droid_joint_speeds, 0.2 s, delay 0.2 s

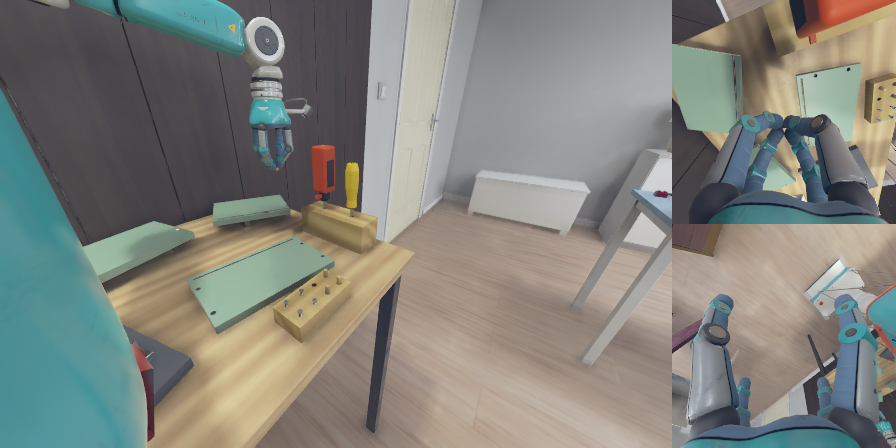R joints 9 147 3 84 -34 104 92, 305 -458 530, 0 0 -100, 0 100 0, 126, tips 0 -73 123, 72 0 123, 0 72 123, -72 0 123. L joints 70 97 -77 97 -78 78 -42, 403 533 192, -1 0 -100, 56 -83 0, 5, tips 0 9 122, 11 0 122, 0 -9 123, -10 0 122. Torso joints 447. Base. Head 46 26. Camera 141 66 291, 63 65 -43, 72 -70 0

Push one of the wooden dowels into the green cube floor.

[0.01, 0.00, 0.00, 0.01, 0.00, 0.00, 0.01, 0.00, 0.000, 0.000, 0.000, 0.000, 0.000, 0.000, 0.000, 0.000, 0.000, 0.000, 0.000, 0.000, -0.29, -0.29, -0.11, -0.75, 0.10, -0.27, -0.79, 1.00, 0.000, 0.000, 0.000, 0.000, 0.000, 0.000, 0.000, 0.000, 0.000, 0.000, 0.000, 0.000, 0.000, 0.000, 0.000, 0.00, 0.00, 0.00]
